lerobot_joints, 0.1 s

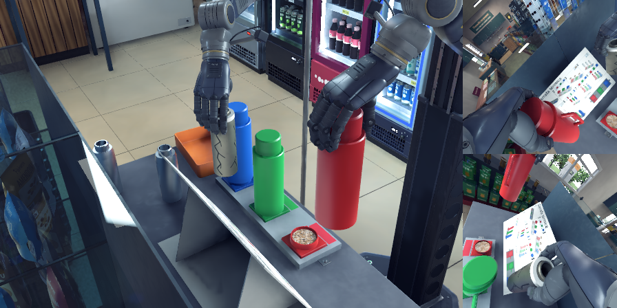R joints 34 78 -87 79 87 -54 -16, 568 -66 303, 0 0 -100, 55 83 0, 51, tips 15 13 125, 21 79 125, 4 79 125, -12 71 122, -28 74 109. L joints 58 67 -53 105 59 -94 17, 506 273 425, 0 -1 -100, -98 18 0, 68, tips 14 -5 125, 21 -89 126, 4 -88 125, -12 -82 121, -28 -84 109. Torso joints 797. Base. Camera 955 801 844, -35 -75 -55, -89 46 -6
{"right_j1.pos": 34.5, "right_j2.pos": 77.8, "right_j3.pos": -86.8, "right_j4.pos": 78.9, "right_j5.pos": 86.6, "right_j6.pos": -54.4, "right_j7.pos": -15.6, "right_grip.pos": 53, "right_thumb_x.pos": 15.1, "right_thumb_y.pos": 13.0, "right_thumb_z.pos": 124.5, "right_index_x.pos": 20.7, "right_index_y.pos": 78.7, "right_index_z.pos": 125.4, "right_middle_x.pos": 3.8, "right_middle_y.pos": 78.9, "right_middle_z.pos": 125.5, "right_ring_x.pos": -12.1, "right_ring_y.pos": 71.4, "right_ring_z.pos": 121.6, "right_little_x.pos": -27.6, "right_little_y.pos": 73.5, "right_little_z.pos": 109.0, "left_j1.pos": 58.0, "left_j2.pos": 67.0, "left_j3.pos": -53.3, "left_j4.pos": 104.8, "left_j5.pos": 59.1, "left_j6.pos": -93.8, "left_j7.pos": 17.2, "left_grip.pos": 71, "left_thumb_x.pos": 13.8, "left_thumb_y.pos": -5.5, "left_thumb_z.pos": 124.6, "left_index_x.pos": 21.0, "left_index_y.pos": -89.1, "left_index_z.pos": 125.6, "left_middle_x.pos": 3.7, "left_middle_y.pos": -88.5, "left_middle_z.pos": 125.3, "left_ring_x.pos": -12.4, "left_ring_y.pos": -82.1, "left_ring_z.pos": 121.4, "left_little_x.pos": -27.6, "left_little_y.pos": -84.4, "left_little_z.pos": 108.7, "t1.pos": 796.6, "forward.pos": 0.0, "left.pos": 0.0, "turn_left.pos": 0.0}

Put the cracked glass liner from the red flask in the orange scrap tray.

{"right_j1.pos": 40.6, "right_j2.pos": 76.8, "right_j3.pos": -85.6, "right_j4.pos": 78.4, "right_j5.pos": 88.5, "right_j6.pos": -56.0, "right_j7.pos": -20.9, "right_grip.pos": 37, "right_thumb_x.pos": 16.1, "right_thumb_y.pos": 34.0, "right_thumb_z.pos": 121.1, "right_index_x.pos": 20.9, "right_index_y.pos": 65.8, "right_index_z.pos": 123.3, "right_middle_x.pos": 4.1, "right_middle_y.pos": 70.8, "right_middle_z.pos": 123.5, "right_ring_x.pos": -12.1, "right_ring_y.pos": 71.6, "right_ring_z.pos": 121.6, "right_little_x.pos": -27.5, "right_little_y.pos": 73.8, "right_little_z.pos": 109.0, "left_j1.pos": 58.0, "left_j2.pos": 67.0, "left_j3.pos": -53.3, "left_j4.pos": 104.9, "left_j5.pos": 59.1, "left_j6.pos": -93.8, "left_j7.pos": 17.2, "left_grip.pos": 56, "left_thumb_x.pos": 15.8, "left_thumb_y.pos": -29.5, "left_thumb_z.pos": 122.6, "left_index_x.pos": 20.1, "left_index_y.pos": -73.4, "left_index_z.pos": 125.3, "left_middle_x.pos": 3.7, "left_middle_y.pos": -78.7, "left_middle_z.pos": 124.4, "left_ring_x.pos": -12.4, "left_ring_y.pos": -82.7, "left_ring_z.pos": 121.3, "left_little_x.pos": -27.6, "left_little_y.pos": -84.5, "left_little_z.pos": 108.7, "t1.pos": 796.7, "forward.pos": 0.0, "left.pos": 0.0, "turn_left.pos": 0.0}
